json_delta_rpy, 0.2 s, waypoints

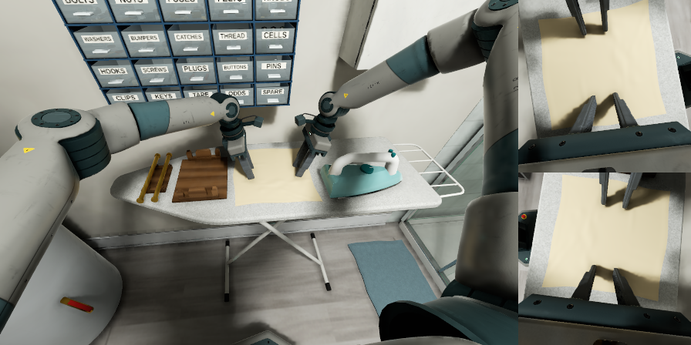R 613 -328 896, 6 27 -96, 97 -23 0, 40. L 654 -157 897, -6 -25 -97, -97 24 0, 40. Base. Camera 135 -27 1422, 68 -21 -71, -30 -95 0

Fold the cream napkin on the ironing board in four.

{"right": {"position": {"x": -0.7, "y": 0.9, "z": 1.7}}, "left": {"position": {"x": -0.2, "y": 0.4, "z": 0.7}}, "base": {"forward": 0.0, "left": 0.1, "turn_left": 0.0}}
